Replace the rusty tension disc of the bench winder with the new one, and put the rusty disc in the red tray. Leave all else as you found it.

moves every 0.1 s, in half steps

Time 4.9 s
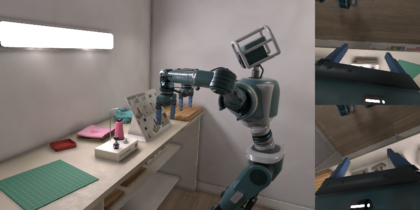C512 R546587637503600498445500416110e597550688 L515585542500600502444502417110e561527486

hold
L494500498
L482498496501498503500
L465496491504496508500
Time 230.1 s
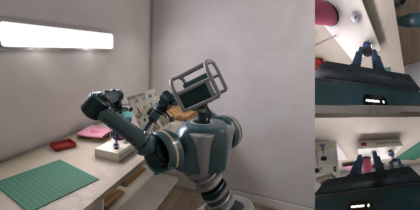C512 R486605577451587509484501401031e559577629 L451613557499600501538501408026e443552480

L503500499500598500500
L503500499500596500500e483524500
L503500499500578500500
L501500498500558500500
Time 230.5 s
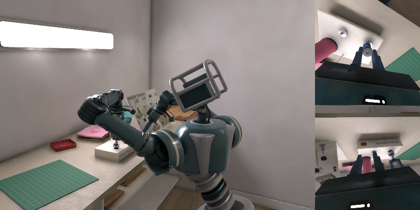C512 R486605577451587509484501401031e559577629 L453613556499600502477501403026e440556481

L501500498501532498500
hold
hold
hold
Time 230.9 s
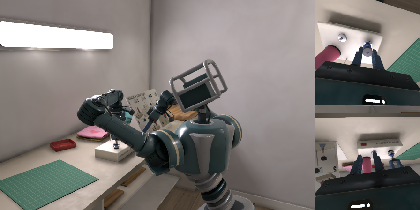C512 R486605577451587509484501401031e559577629 L453613556500600502458502409026e439557481

L501500498500506500500
L501500498500514500500
L501500496500524500500
L501500496500530500500
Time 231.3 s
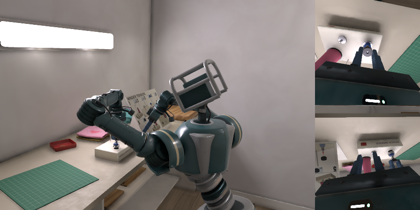C512 R486605577451587509484501401031e559577629 L453613555500600502449502414026e439558481

L501500496500528500500
L501500496498520499500
L501500496498510499500
hold
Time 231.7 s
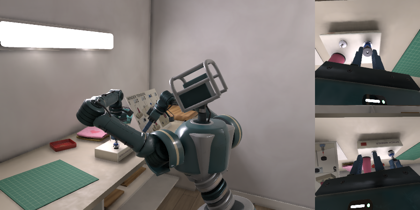C512 R486605577451587509484501401031e559577629 L453613555501600502437502422026e439558481

hold
L501500496500508500500
L501500496500516500500
L501502496498524499500e495510502
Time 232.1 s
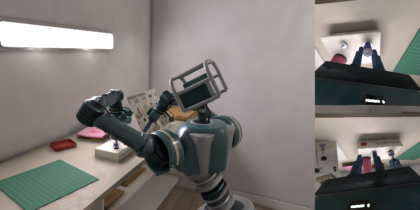C512 R486605577451587509484501401031e559577629 L453613555501600502432502426026e438559480

L501502496498530499500
L501502496498528499500
L501502496498520499500
L501502496498512499500
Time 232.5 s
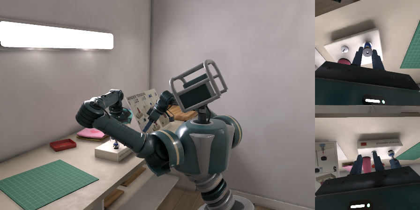C512 R486605577451587509484501401031e559577629 L453613554501600502421502439026e438560481

hold
hold
L501500498500506500504
L501500498500512500500
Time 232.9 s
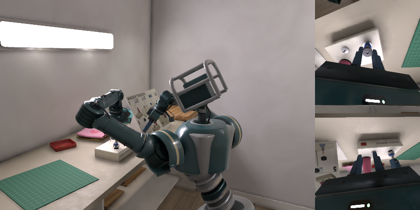C512 R486605577451587509484501401031e559577629 L453613554501600502418502443026e438560481

L501500498498520499500
L501500498498526499500
L501500498500524500500
L501500498500518500500
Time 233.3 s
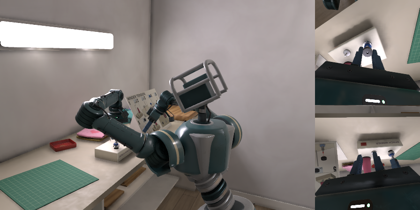C512 R486605577451587509484501401031e559577629 L453613554501600502410502456026e437561481

hold
hold
L501498498
L501496498
hold
L501494498
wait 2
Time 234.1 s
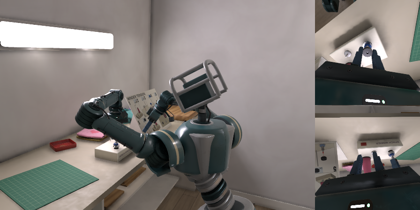C512 R486605577451587509484501401031e559577629 L453613554502600501409502459026e437561481

L501494498500506500500
L501494498500512500500
L501496498500518500500
L501498498499522502500e495508502
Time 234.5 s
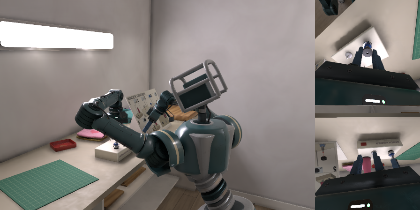C512 R486605577451587509484501401031e559577629 L453613553502600501405502468027e437561481

L500498500499524502500
L500500500500524500500
L500500500500520500500
L501500498500514500500
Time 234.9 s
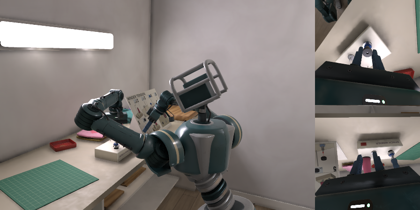C512 R486605577451587509484501401031e559577629 L452613553501600501402502482027e436562481

L500502500500508500500
hold
hold
L500502500500502500517
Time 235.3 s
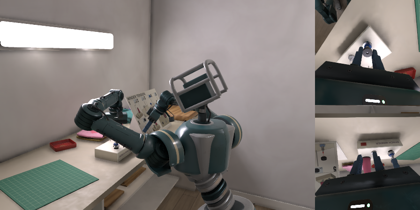C512 R486605577451587509484501401031e559577629 L452613553501600501401502484028e436563481

hold
L500500500
hold
hold
hold
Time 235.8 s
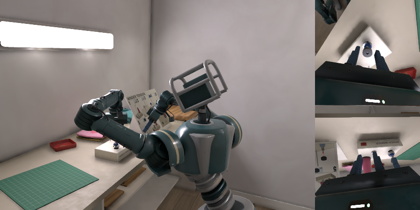C512 R486605577451587509484501401031e559577629 L452613553502600501401502485044e436563481

R504498501498500499540 L500492500500500500540
R507494505499502497540 L500482500500500500540
R514488509499502496540 L500466500500500500540
R519484511498504493540 L499454497500498500540
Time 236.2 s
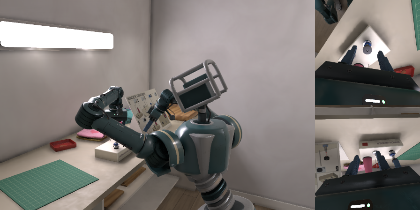C512 R488604578453588509483501401048e560576629 L452609553502600501401502485062e437561481

R524482515496506492540 L498450489502494501540
R526480516498506493540 L495452479504488501539
R528478517499506491540 L489460466505480504500e503502463
R526478516497506490535 L487466455507474505500
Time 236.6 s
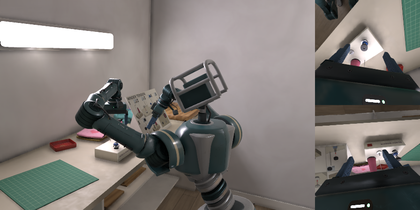C512 R494599582459591509478500402089e564574630 L451598547499600504403500474102e439559477

R526478516497506490500 L484472450509472503500
R526478516499506491500 L484472450509472503500
R526478516499506491500 L483472447509470505500
R527478519497506490500 L483472447509470505500
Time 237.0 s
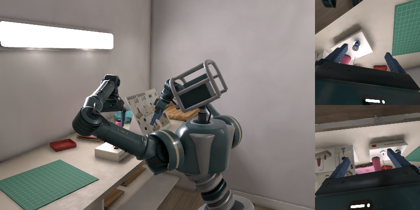C512 R500594586466594509474500403110e567572630 L448592537494599511412500453110e440562464

R527480519497506490500 L484472450507472505500
R527480519499504491500e525480501 L486472452507472505500e514508456
R525482518498504493500e531472496 L485474454508474503500e518502456
R522482515498506493500e527478497 L487478459508476503500e519502460
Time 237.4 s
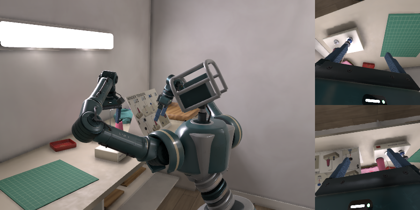C512 R506590590472596509470500405110e573568630 L444586527489598516423502436110e443564454

R516488510498504493500e517484495 L490484469505482504500e515502471
R509492505e512486496 L494490481501490503500e510500484
R503496503e510490497 L497494490500496500500
Re503496499 L499498497
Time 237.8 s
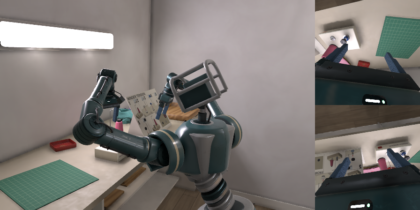C512 R507588591474596509469500405110e576565629 L443584524487598516427502431110e445564450

hold
hold
hold
hold
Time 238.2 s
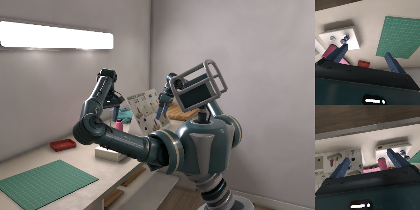C512 R507588591474596509469500405110e575565629 L443585524487598516427502431110e445564450

hold
hold
hold
hold
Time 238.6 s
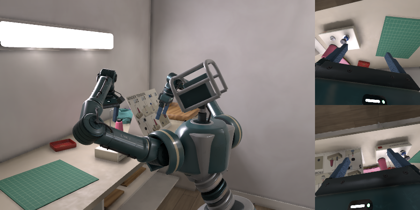C512 R507588591474596509469501405110e575565629 L443585524487598516427502431110e445564450

done
